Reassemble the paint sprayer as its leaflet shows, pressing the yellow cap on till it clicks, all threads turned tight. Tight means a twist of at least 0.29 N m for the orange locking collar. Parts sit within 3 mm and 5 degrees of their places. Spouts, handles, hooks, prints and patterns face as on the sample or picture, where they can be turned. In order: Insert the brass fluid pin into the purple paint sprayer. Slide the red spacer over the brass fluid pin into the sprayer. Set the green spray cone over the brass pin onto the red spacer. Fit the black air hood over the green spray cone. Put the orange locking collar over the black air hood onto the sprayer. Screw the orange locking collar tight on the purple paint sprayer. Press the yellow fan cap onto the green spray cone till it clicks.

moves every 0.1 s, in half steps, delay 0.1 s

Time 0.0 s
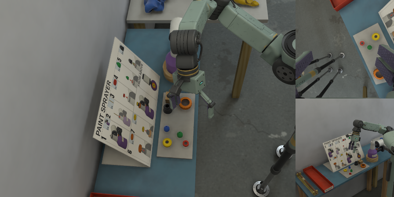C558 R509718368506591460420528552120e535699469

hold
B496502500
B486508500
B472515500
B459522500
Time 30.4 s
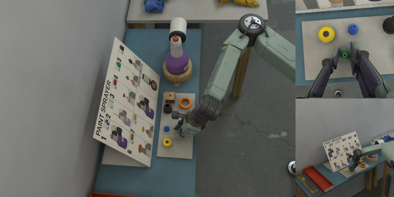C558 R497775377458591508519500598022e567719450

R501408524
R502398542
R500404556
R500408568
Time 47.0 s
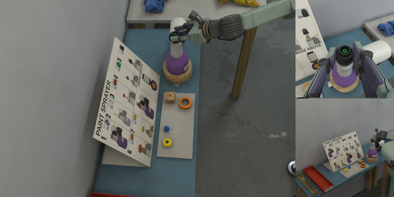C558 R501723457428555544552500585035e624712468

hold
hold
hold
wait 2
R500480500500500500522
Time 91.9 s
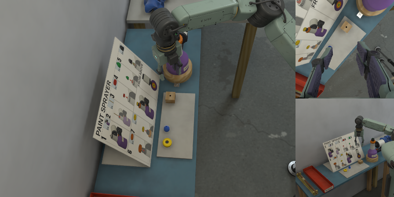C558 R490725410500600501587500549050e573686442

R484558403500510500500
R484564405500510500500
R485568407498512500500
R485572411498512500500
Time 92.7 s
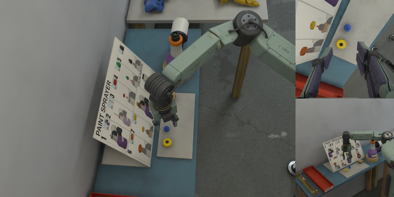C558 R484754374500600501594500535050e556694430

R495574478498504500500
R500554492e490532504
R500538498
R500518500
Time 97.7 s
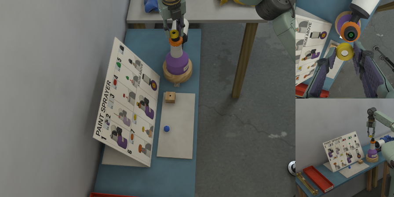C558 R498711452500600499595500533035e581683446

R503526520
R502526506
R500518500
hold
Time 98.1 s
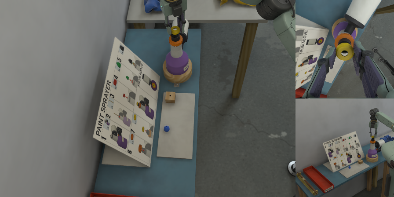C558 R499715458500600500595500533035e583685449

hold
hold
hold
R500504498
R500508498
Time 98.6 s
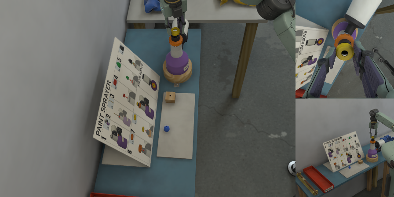C558 R498716458500600500595500532035e583686449

R500510500
R500510500
R500512500
R500510500
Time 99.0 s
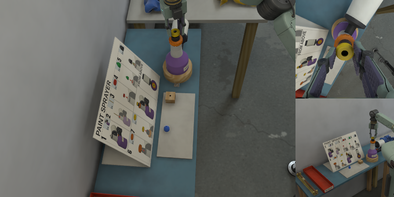C558 R498718458500600500595500532035e583687450

R500506500
R500502500
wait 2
R500504500
R500506500
R500510500
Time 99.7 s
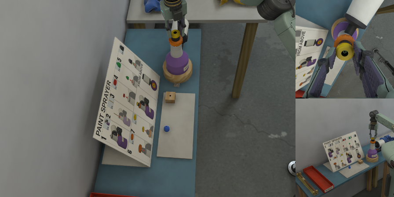C558 R498719458500600500595500532035e584687450

R500514500
R500518500
R500522502
R500524502
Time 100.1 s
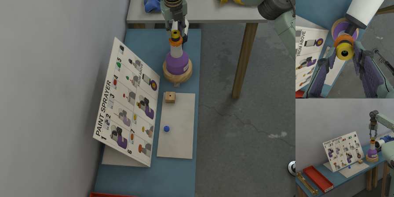C558 R498719458499600500595500532035e584687450

R500528502
R500530502
hold
hold
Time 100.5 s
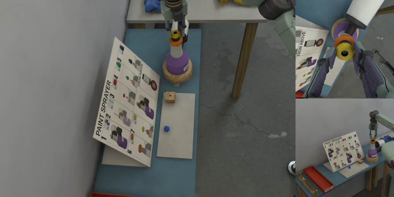C558 R498720458499600500595501532035e584687451

R500512502
R500498502
R500494500
hold
hold
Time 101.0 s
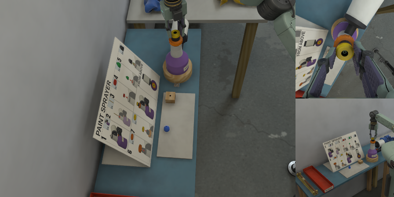C558 R498719458500600500595500532035e584687450

R500494500500500500511
R500492500
hold
hold
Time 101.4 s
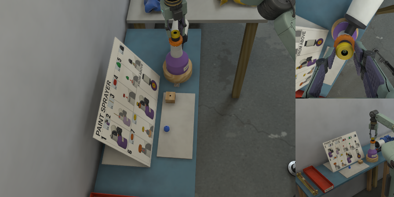C558 R498718458500600500595500532042e584687450

hold
hold
hold
R500482500
R504462498
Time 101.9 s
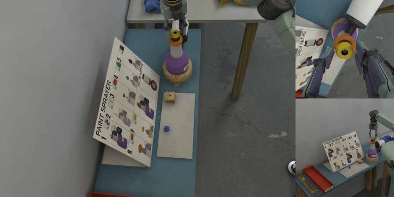C558 R498718458500600500595500532046e583687450

R518442487504500506500
R533436479508500512500
R553444468511500518500
R564462458513500520500e597486528
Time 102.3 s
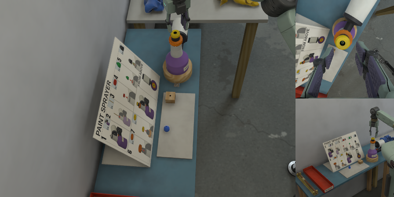C558 R501710456497600502595502532046e588681449

R565480460513500520500e589510535
R555490466511500518500e575514527
R539496477506500512500
R525500483504500508500
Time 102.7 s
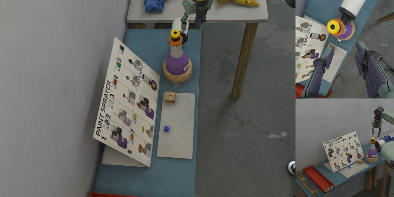C558 R514702448482598512593513533046e606680454

R514502491
hold
R500500500
hold
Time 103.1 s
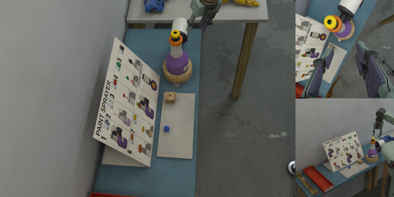C558 R518702445478596515593516533046e612680455

hold
hold
hold
hold
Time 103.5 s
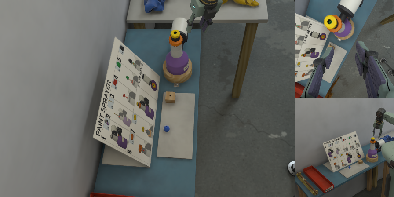C558 R518702445478597514593516533046e611680455

hold
hold
hold
hold
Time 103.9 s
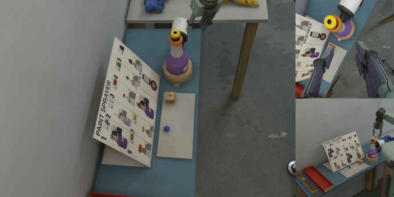C558 R518702445478597514593516533046e611680455

done
